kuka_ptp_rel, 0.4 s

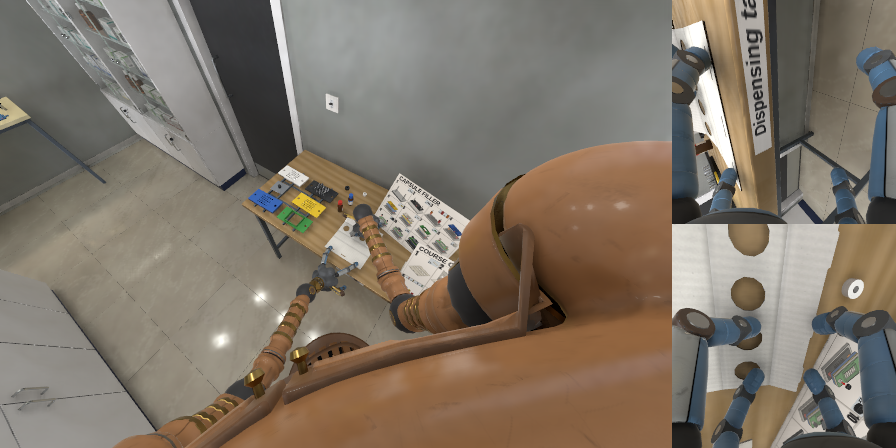R joints 72 5 -63 87 -12 -77 90, 583 -442 837, 16 -30 -94, -15 -95 28, 79, tips 0 -48 178, 54 2 180, 0 50 179, -50 0 179. L joints -34 2 -8 61 50 -19 -15, 494 -221 753, 39 -68 -62, -83 3 -56, 195, tips 0 110 179, 110 0 179, -1 -110 178, -110 0 179. Torso joints 622. Base. Head -25 57. Camera 97 -31 1853, 49 -23 -84, -42 -91 0

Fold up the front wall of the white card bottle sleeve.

R: PTP_REL {A1 -3.03, A2 4.92, A3 0.93, A4 0.27, A5 10.78, A6 -9.60, A7 0.48}
R: GRIP(81.1)
R: SET_thumb({thumb_x 0.0, thumb_y 1.9, thumb_z -1.3})
R: SET_index({index_x -3.7, index_y -1.9, index_z -0.8})
L: PTP_REL {A1 -0.03, A2 0.07, A3 0.01, A4 -0.09, A5 -0.03, A6 0.01, A7 0.05}
L: GRIP(185.3)
L: SET_middle({middle_x 0.0, middle_y 0.0, middle_z 1.0})
